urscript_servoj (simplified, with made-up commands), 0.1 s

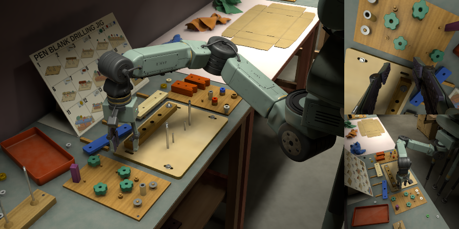R joints 28 105 -76 98 -72 101 -37, 677 199 940, 0 0 -100, 94 35 0, 48. Torso joints 582. Base. Camera 58 921 1668, 44 -70 -56, -86 -52 -3
servoj([0.4800, 1.8382, -1.3245, 1.7069, -1.2649, 1.7713, -0.6382])
rq_move(153)
set_torso([0.582])
set_base([0.000, 0.000, 0.0000])

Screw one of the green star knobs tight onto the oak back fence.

servoj([0.4303, 1.8304, -1.3196, 1.7097, -1.2718, 1.7775, -1.0377])
